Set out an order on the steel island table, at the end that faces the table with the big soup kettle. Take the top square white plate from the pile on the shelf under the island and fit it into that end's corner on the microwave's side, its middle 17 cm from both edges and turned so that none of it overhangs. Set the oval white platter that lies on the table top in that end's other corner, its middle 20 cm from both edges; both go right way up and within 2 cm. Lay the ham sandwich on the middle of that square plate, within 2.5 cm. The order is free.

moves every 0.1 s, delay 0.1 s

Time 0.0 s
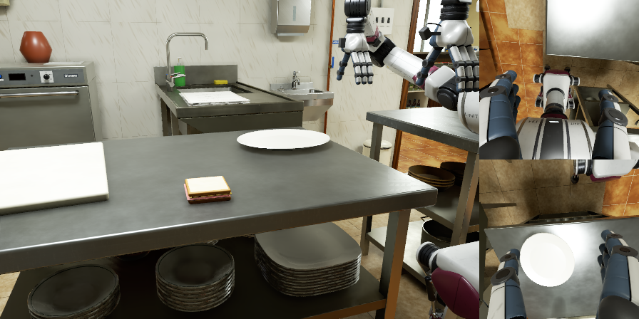C517 R595531571500600500530500404126t500425645i523574647m500574647r477574647e638510627 L626527481500600500470500595126t500576645i523426647m500426647r477426647e667482414

hold
R489508501e495505499
R473519502e488509496
R461527503e485508493
R458529503e485505491
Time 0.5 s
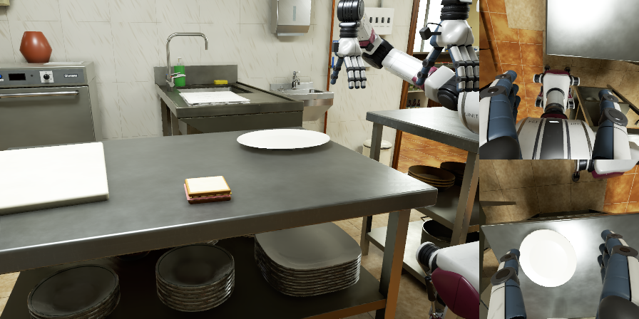C517 R588536572500600500530500404126t500425645i523574647m500574647r477574647e636512626 L626527481500600500470500595126t500576645i523426647m500426647r477426647e667482414

R459529503e485504490
R459529503e483506489
R458529503e483504487
R458529502e484500485
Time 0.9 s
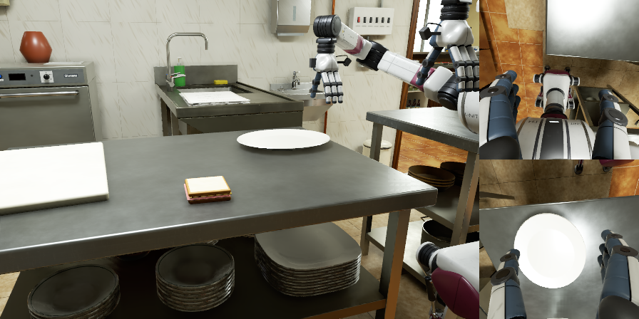C517 R570549573501600500530500404126t500425645i523574647m500574647r477574647e629514621 L626526481500600500470500595126t500576645i523426647m500426647r477426647e667482414

R458529502e483500482
R458529503
R460532503
R463535503
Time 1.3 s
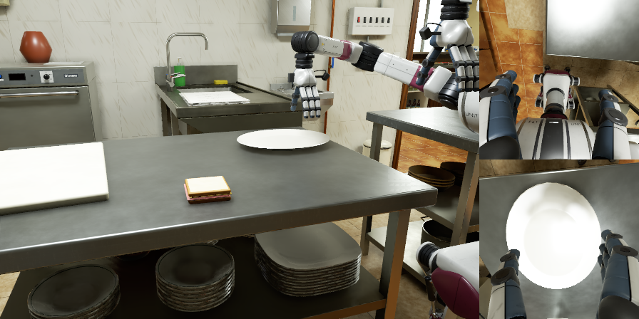C517 R552561574501600500530499404126t500425645i523574647m500574647r477574647e621515614 L626526481500600500470500595126t500576645i523426647m500426647r477426647e667482414

R468539502
R473542502
R481532501
R491515500
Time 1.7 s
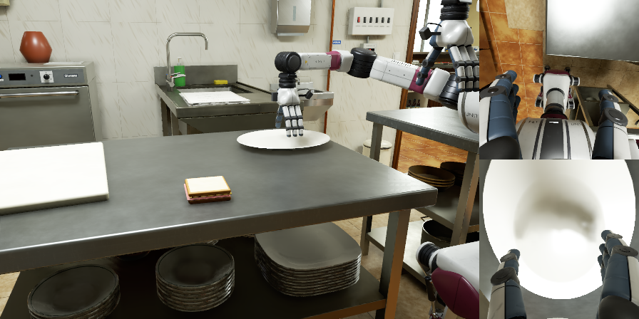C517 R539578574501600500530500404126t500425645i523574647m500574647r477574647e613520605 L626527481500600500470500595126t500576645i523426647m500426647r477426647e667482414

hold
hold
hold
R499507500
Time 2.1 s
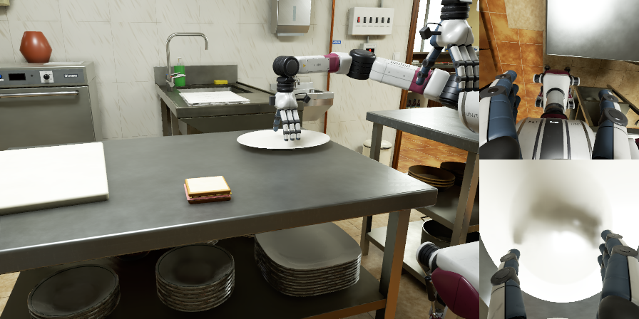C517 R538580574500600500530500405126t500425645i523574647m500574647r477574647e612522604 L626526481500600500470500595126t500576645i523426647m500426647r477426647e667482414

R499515499
R500519499
R499518500
R500514500
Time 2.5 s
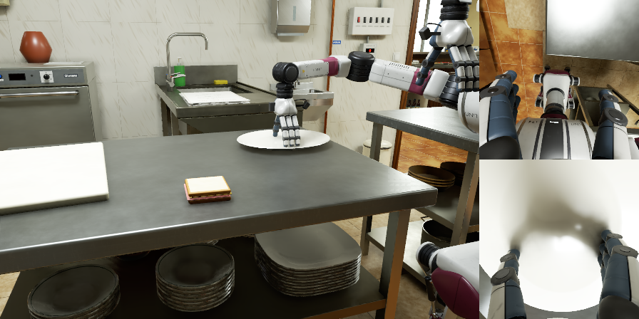C517 R538585574500600500530500404126t500425645i523574647m500574647r477574647e611524604 L626527481500600500470500595126t500576645i523426647m500426647r477426647e667482414

hold
R498513504
R497512510
R494511521
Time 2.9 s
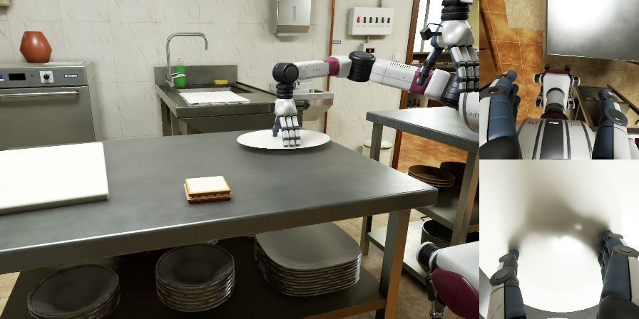C517 R538586574500600499530499405126t500424645i523575646m500575646r477575646e611524604 L626527480500600500470500595126t500576645i523426647m500426647r477426647e667482414

R490510533
R489510541i500496502m500496502
R489510542i500495502m500495502r500496502
R491510536i500494502m500494502r500495502
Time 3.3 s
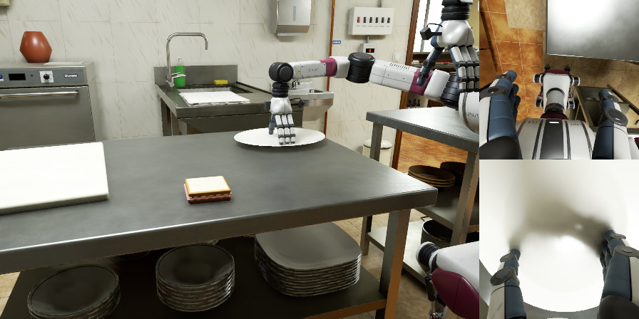C517 R534586586499600500530500405126t500425645i523578645m500578645r477577645e611525605 L626527480500600500470500595126t500576645i523426647m500426647r477426647e667482414

R493510527i500493503m500494503r500494503
R496510518i500493503m500493503
R498510511i500492503r500493502
Ri500492503m500492503r500493502
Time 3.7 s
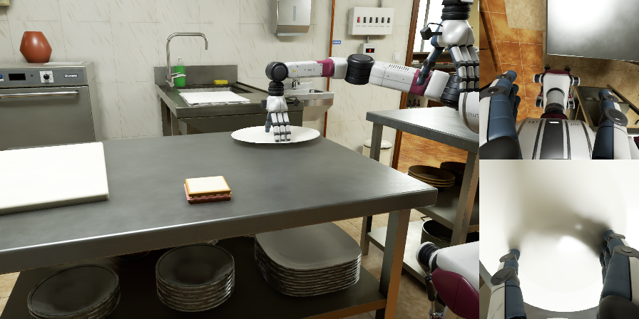C517 R532586593499600500530500405126t500425645i523577645m500577646r477577646e611527604 L626527480500600500470500595126t500576645i523426647m500426647r477426647e667482414

Ri500492503r500493502
R498502501500500500500i500492503m500492503r500493502
R499493503500500499500i500491504m500492503r500493503
R499480506i500492503m500492502
R508468506499499500500i500498501m500498501r500500501
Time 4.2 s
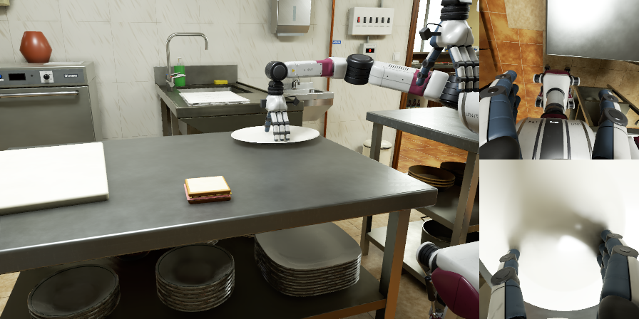C517 R531585594500600500530500405126t500424645i523571648m500572648r477571647e610526604 L625527481500600500470500595126t500576645i523426647m500426647r477426647e667482414

R519464506497498500500t500501500i500503498m500502499r500502499
R531475511494495499500t500509500i500496498m500496498r500494498
R540490515491493499500t500512500i500493498m500492498r500492498
R546498517490492499500t500511500i500491499m500491499r500491499
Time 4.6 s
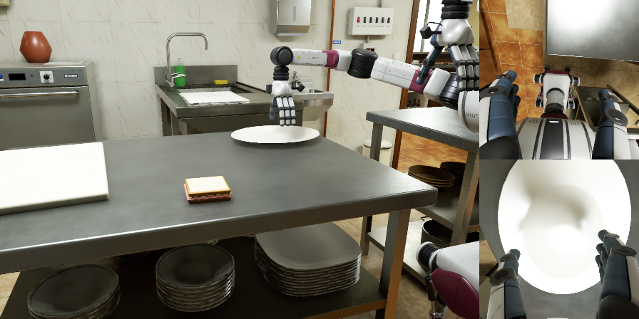C517 R537572597500600497532497405126t500425645i523569648m500570648r477570648e617521611 L626526481500600500470500595126t500576645i523426647m500426647r477426647e667482414

R549499517490492498500t500509499i500490499m500490499r500490499
R549500517489492498500t500507500i500489500m500489500r500489500
R548501517489491498500t500507500i500489500m500488500r500488500
R549501517489491498500t500507500i500488500m500488500r500488500
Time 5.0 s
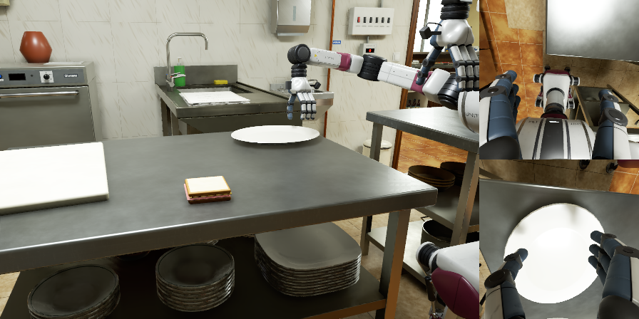C517 R556570603502599483543484411101t500438645i523557647m500557647r477557647e634528630 L626526481500600500470500595126t500576645i523426647m500426647r477426647e667482414

R549500517490492498500t500508500i500489500m500488500r500488500
R548503516490492498500t500508500i500488500m500488500r500488500
R547508517490491498500t500509499i500488500m500488500r500488500
R544517516490492498500t500510499i500488500m500488500r500488500e536529513
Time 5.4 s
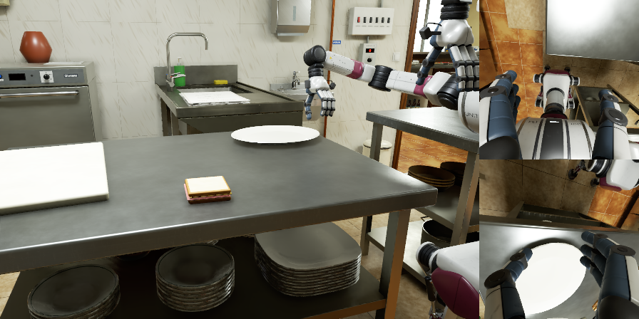C517 R580570611506594467554469422076t500447646i523542647m500541647r477541647e651540641 L626526481500600500470500595126t500576645i523426647m500426647r477426647e667482414

R540527515491493498500t500510500i500489500m500490500r500490500e536523510
R535535514492493498500t500510500i500495500m500495500r500495500e534518507
R530539513493494499500t500512500i500496500m500496500r500496500
R521531509495496499500t500512500
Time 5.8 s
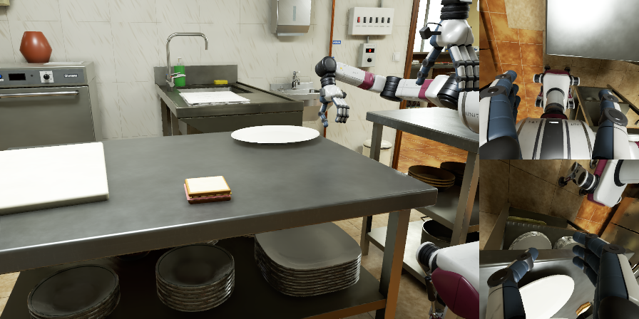C517 R595578617511590457561460432056t500456645i523530647m500530647r477530647e666551645 L626526481500600500470500595126t500576645i523426647m500426647r477426647e667482414

R510514504t500504500i500499500m500499500r500499500
R502503500t500509499i500494499m500494499r500494499
Rt500504500i500499500m500499500r500499500
Rt500508498i500496499m500496499r500496499
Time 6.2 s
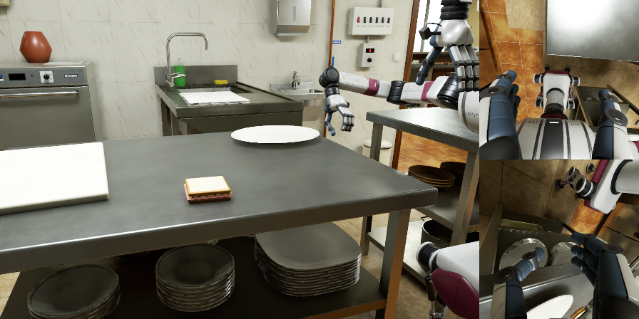C517 R602588620514587452564455437044t500466645i523528647m500527647r477527647e672554646 L626526481500600500470500595126t500576645i523426647m500426647r477426647e667482414

R500501500t500502500i500502500m500502500r500502500 L500499500
R500501500e501495501 L501496500
R500501500e501491501 L502492501500500501500e505493502
Re501488501 L502488501e507489503
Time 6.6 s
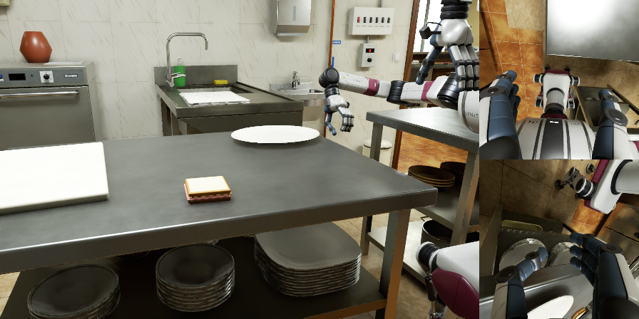C517 R602589620515587453563455437036t500472644i523526646m500525646r477526646e672553646 L626526481500600500470500595126t500576645i523426647m500426647r477426647e667482414

R500501500e501485502 L501486500e508487504
Re501481502 L501485500e509484506
R500503500500500499500e501479502 L500484500e509483506
Re501476502 L500481500e510481507
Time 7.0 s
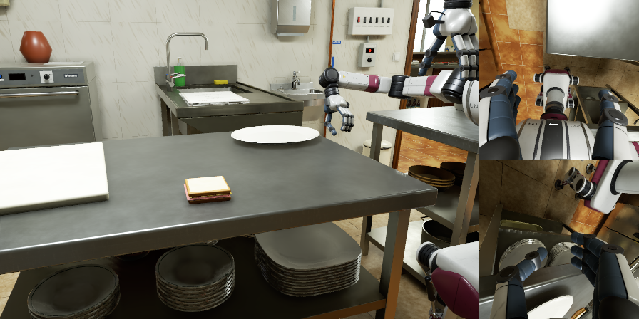C517 R602589620515587452563455437038t500471645i523527646m500526646r477526646e673547647 L627519481499600500470500595126t500576645i523426647m500426647r477426647e671476416

Re501476502 L501480500e509482507
Re501478502 L500480499e508483507
R500500500e501479501 L498480499e507483507
R500499500500500501500e500475501 L499480500e507482507
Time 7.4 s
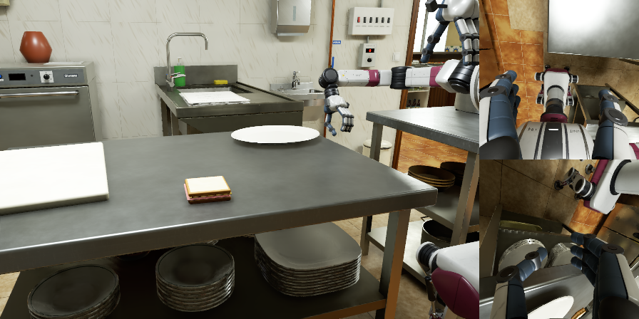C517 R602589620515586452563454437038t500471645i523527646m500526646r477527646e673537647 L627511481499600500470500595126t500576645i523426647m500426647r477426647e675468419

Re499471501 L500481501e507481507
Re497471500 L499484500e506482506
Re496471499 L497487499e505484504
R500499500e495474499 L498488499e503486503
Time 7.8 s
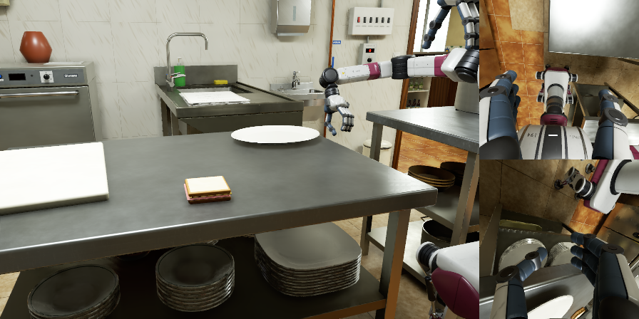C517 R602589620515586452563454438038t500471645i523527646m500526646r477527646e672525648 L627502481499600500470500595126t500576645i523426647m500426647r477426647e678460422

Re496481499 L499490499e502489503
Re497488499 L499493500e501493502
L498496500500500499500e500497502
L499498500e499499501
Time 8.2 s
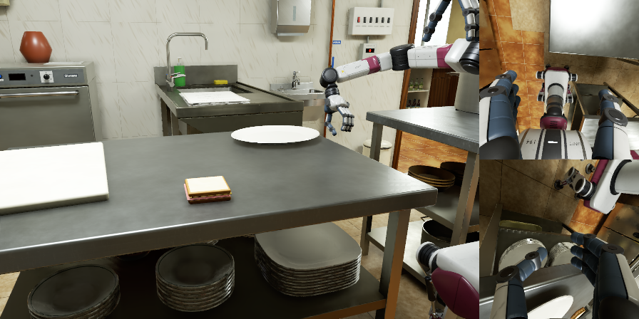C517 R603589620515586452563454438038t500471645i523527646m500526646r477527646e670516647 L626498481499600500470500595126t500576645i523426647m500426647r477426647e679455423

hold
hold
hold
hold
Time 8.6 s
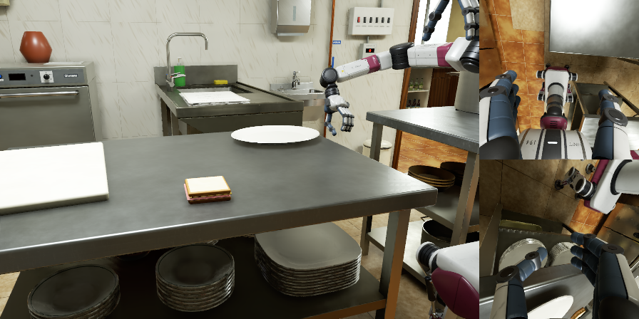C517 R602589620515587452563455437038t500471645i523527646m500526646r477527646e670515647 L626498481500600500470500595126t500576645i523426647m500426647r477426647e678455424

R500500501500499500500
R502503502502497501500
R504508504505493501500
R506514507508487502500
R509518510511481502500
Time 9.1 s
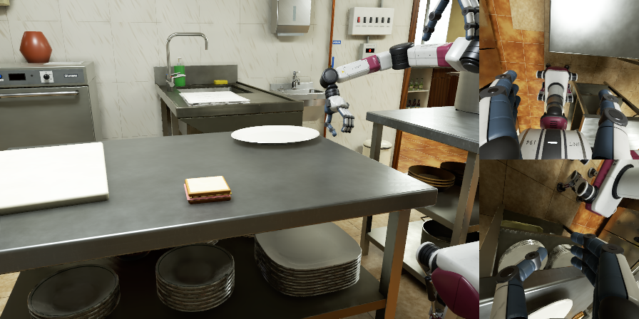C517 R603590621516588456567457439038t500471645i523527646m500526646r477527646e670515647 L626498481500600500470500595126t500576645i523426647m500426647r477426647e678455424

R511522513514476502500
R512525516516470502500
R511527518517465502500e492499496
R510527519517459501500e491501495
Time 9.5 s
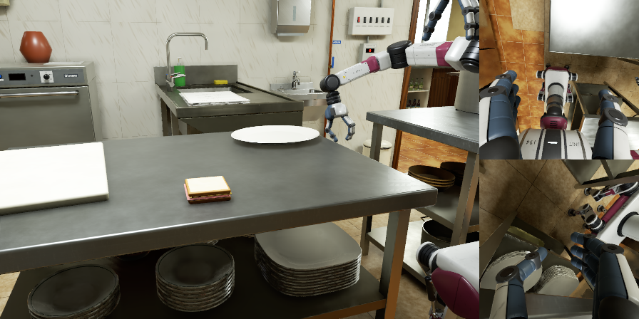C517 R608600627524595481586470460038t500471645i523527646m500526646r477527646e667514646 L626498481500600500470500595126t500576645i523426647m500426647r477426647e678455424

R507526519517453499500e489501494
R504525517516448497500e488503493
R500525512516443495500e487505493
R496525505515439494500e486507492
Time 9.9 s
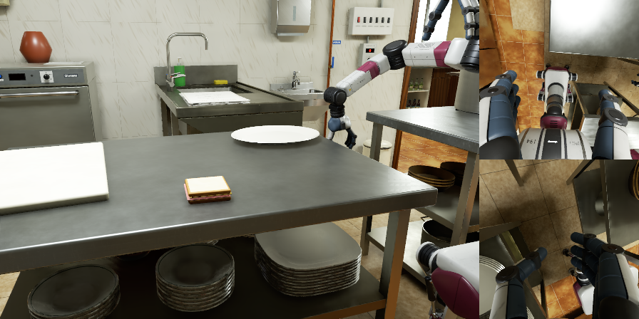C517 R611610635525595517596473509038t500471645i523527646m500526646r477527646e662515643 L626498481500600500470500595126t500576645i523426647m500426647r477426647e678455424

R492525495513437492500e487510492
R491526483512436489500e487512492
R492527471511434488500e487515491
R494527459509434489500e490516492
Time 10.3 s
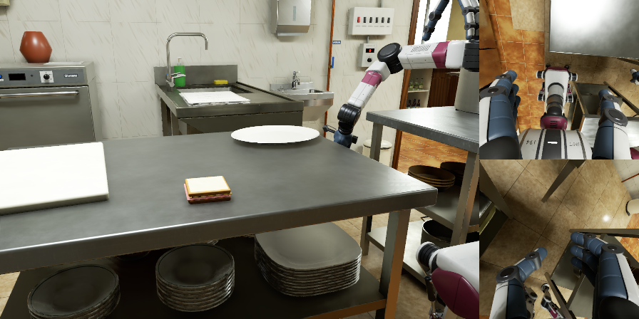C517 R608622635499585552541453578038t500471645i523527646m500526646r477527646e656519640 L626498481500600500470500595126t500576645i523426647m500426647r477426647e678455424

R500527448508435490500e492519492
R507526439507437491500e494522492
R514524431506440492500e496523492
R521520428504443495500e498522493
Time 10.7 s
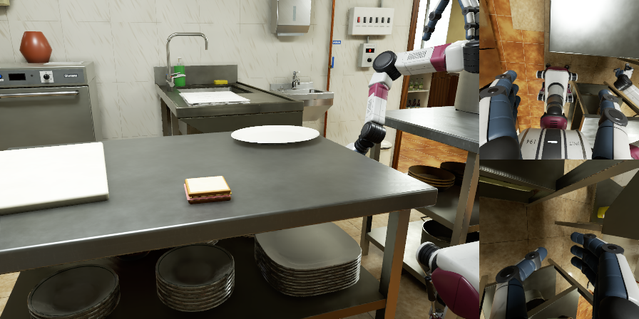C517 R607634613462582544455442568038t500471645i523527646m500526646r477527646e651527636 L626498481500600500470500595126t500576645i523426647m500426647r477426647e678455424

R528515427502447497500e501522494
R532510430501452500500e503521495
R534504434500457502500e504520495
R534499441499463503500e504517497
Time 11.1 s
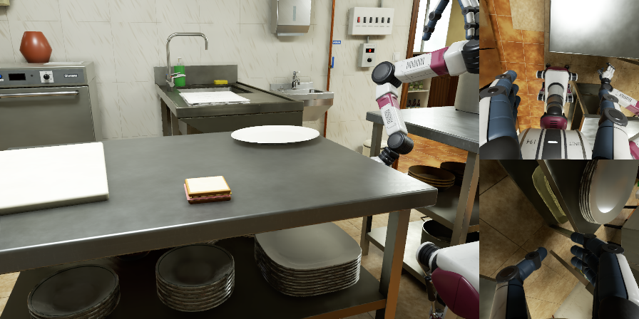C517 R618640582444582510419443512038t500471645i523527646m500526646r477527646e651536632 L626498481500600500470500595126t500576645i523426647m500426647r477426647e678455424

R532496448498469504500e505515498
R528494457497474504500e505513498
R523493467497480504500e504509499
R517494476498486503500e504507499
